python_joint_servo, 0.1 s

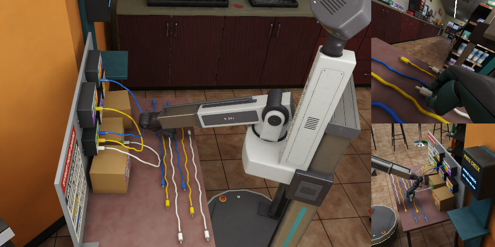R joints -1 67 180 -30 -103 165, 566 -113 775, 2 -31 -95, -91 -40 11, 11, tips 16 34 121, 23 61 123, 6 58 123, -9 29 69, -16 31 59. Torso joints 707. Base. Camera 156 1208 2095, 17 -73 -66, -96 -29 6
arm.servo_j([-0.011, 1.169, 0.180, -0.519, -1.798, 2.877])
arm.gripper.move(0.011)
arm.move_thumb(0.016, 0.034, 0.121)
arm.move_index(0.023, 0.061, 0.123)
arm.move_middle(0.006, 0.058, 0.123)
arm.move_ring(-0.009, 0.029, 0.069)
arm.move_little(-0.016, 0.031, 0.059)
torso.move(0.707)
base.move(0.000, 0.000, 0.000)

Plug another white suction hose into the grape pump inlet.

arm.servo_j([0.002, 1.228, 0.154, -0.502, -1.775, 2.828])
arm.gripper.move(0.000)
arm.move_thumb(0.016, 0.046, 0.117)
arm.move_index(0.022, 0.056, 0.122)
arm.move_middle(0.006, 0.051, 0.119)
arm.move_ring(-0.009, 0.029, 0.065)
arm.move_little(-0.016, 0.031, 0.057)
